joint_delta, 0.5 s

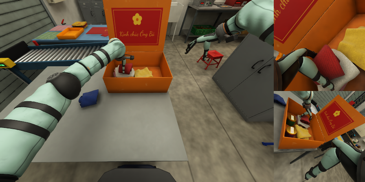R joints 102 72 -74 66 137 -77 -6, 669 -308 222, 0 0 -100, 74 67 0, 81, tips 13 -8 104, 18 86 105, 3 87 106. L joints 95 25 -58 40 77 -79 60, 753 90 76, -8 0 -100, -100 -2 8, 81, tips 12 11 103, 17 -89 104, 3 -89 106. Torso joints 149. Base. Head 0 36. Camera 214 -1 474, 64 0 -77, 0 -100 0

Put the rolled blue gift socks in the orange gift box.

Rt500500500i500500500 L499505501511500496507500t500500500i500500500m500500500 B500500500
